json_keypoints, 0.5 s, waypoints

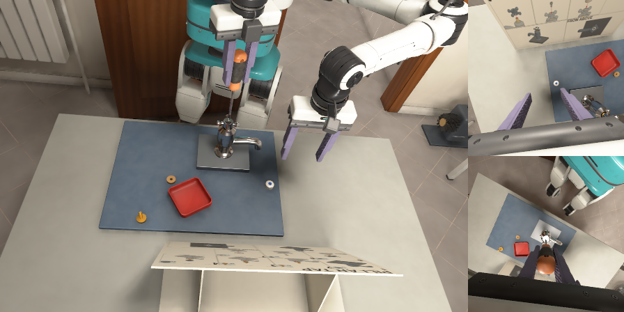R 409 100 304, 0 0 -100, -60 80 0, 32. L 463 299 180, 0 0 -100, 29 -96 0, 76. Base. Camera 1007 203 811, -60 -7 -79, -28 95 12
{"right": {"points": [409.2, 99.6, 424.3, 424.3, 78.6, 304.2, 393.0, 120.6, 304.3]}, "left": {"points": [463.3, 298.6, 300.3, 477.2, 252.6, 180.3, 449.7, 344.5, 180.3]}, "base": [0.0, 0.0, 0.000]}

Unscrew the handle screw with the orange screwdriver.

{"right": {"points": [408.8, 99.3, 424.3, 403.8, 90.1, 304.3, 413.1, 108.4, 304.3]}, "left": {"points": [463.3, 298.7, 300.5, 477.2, 252.7, 180.6, 449.7, 344.6, 180.5]}}
